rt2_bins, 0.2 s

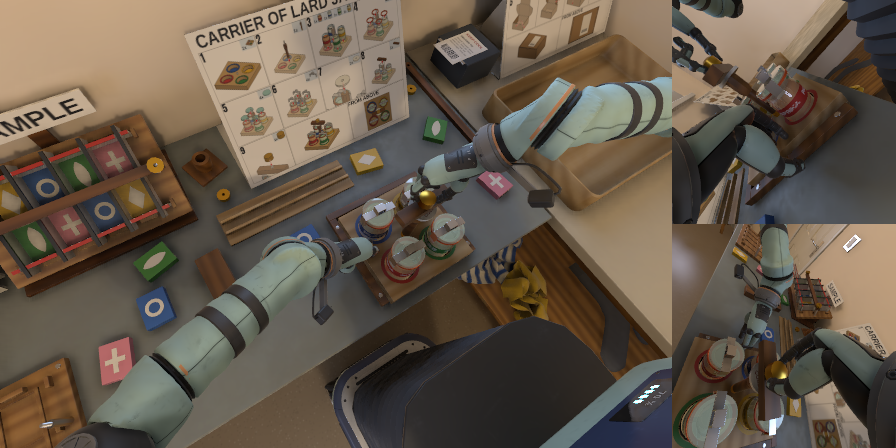R 394 -77 180, 0 -1 -100, 54 84 -1, 12, tips 13 22 104, 13 58 105, 6 37 54. L 390 34 32, 1 -23 -97, -2 97 -23, 22, tips 13 -15 104, 13 -63 106, 6 -36 62. Base. Camera 255 209 656, 33 -25 -91, -51 -86 6

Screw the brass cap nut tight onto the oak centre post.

0 128 128 128 129 127 50 255 128 128 128 128 128 128 128 129 128 128 128 128 128 128 128 188 128 128 128 128 128 128 128 128 128 128 128 128
